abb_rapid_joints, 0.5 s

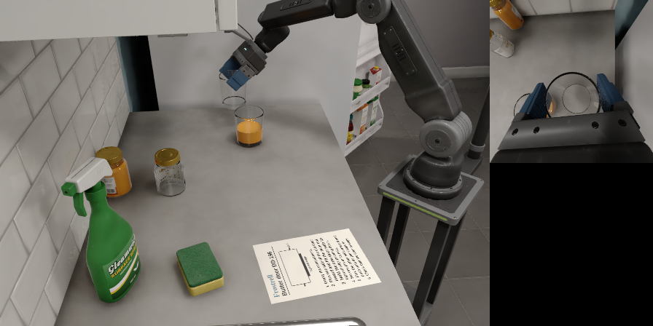R joints -1 34 77 53 52 96, 571 94 150, 40 64 -66, 84 -54 -1, 79. Camera -227 907 636, 56 -61 -56, -75 -67 -2
MoveAbsJ [-0.7,33.7,76.5,53.2,52.4,95.9], vmax, fine, tool0;
g_MoveTo 78.7;

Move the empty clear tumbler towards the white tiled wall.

MoveAbsJ [-10.0,41.2,66.8,52.7,59.0,92.2], vmax, fine, tool0;
g_MoveTo 70.0;
